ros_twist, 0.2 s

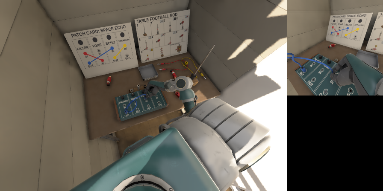R 344 -191 841, -5 64 -77, 100 9 1, 0, tips 17 38 124, 16 54 126, 6 44 64, -10 41 57, -21 41 52. Head -30 63. Camera 104 -35 1399, 40 -22 -89, -50 -87 0

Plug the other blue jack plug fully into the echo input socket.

twist: {linear: {x: 0.000, y: -0.001, z: -0.048}, angular: {x: 0.00, y: 0.00, z: 0.00}}
gripper: {position: 0.000}
thumb: {thumb_x: 0.000, thumb_y: 0.000, thumb_z: 0.000}
index: {index_x: 0.000, index_y: 0.000, index_z: 0.000}
middle: {middle_x: 0.000, middle_y: 0.005, middle_z: -0.007}
ring: {ring_x: -0.002, ring_y: 0.006, ring_z: -0.005}
little: {little_x: -0.002, little_y: 0.004, little_z: -0.005}
head: {pan: 0.00, tilt: 0.00}
